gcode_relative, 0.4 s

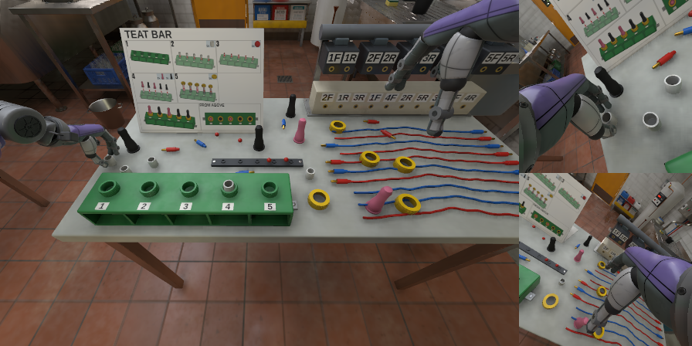R 453 -227 1083, 0 0 -100, 100 0 0, 96, tips 15 -12 123, 23 106 124, 6 106 125, -10 40 66. L 592 435 827, 0 0 -100, -100 1 0, 32, tips 15 -23 124, 24 -70 126, 6 -70 126, -10 -40 66. Base. Head 0 50. Camera 182 0 1244, 64 0 -77, 0 -100 0

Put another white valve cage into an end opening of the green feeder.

T2 G91 G1 X0.0 Y0.0 Z0.0 A0.0 B0.0 C0.0 S20.6
T2 M100 (thumb) 0.0 -5.4 -0.4
T2 M100 (index) 0.0 5.4 0.2
T2 M100 (middle) 0.0 5.9 0.0
